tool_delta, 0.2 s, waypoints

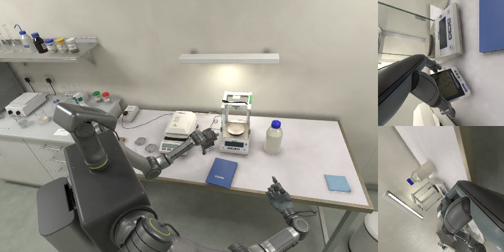R 327 987 733, -33 -57 75, 9 78 62, 0, tips 25 52 95, 20 60 147, 7 52 89, -12 47 79, -26 46 71. L 8 1110 1182, -26 78 57, -91 0 -41, 114, tips 18 13 147, 28 -124 148, 8 -124 149, -12 -48 79, -25 -46 71. Camera 1178, -7 63 77, 99 11 0

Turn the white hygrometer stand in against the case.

R500500500t500500500i496499499m500500501r500500500l500500500 L500500500500500500496t500495501i500508501m500505500r500500501l500500500
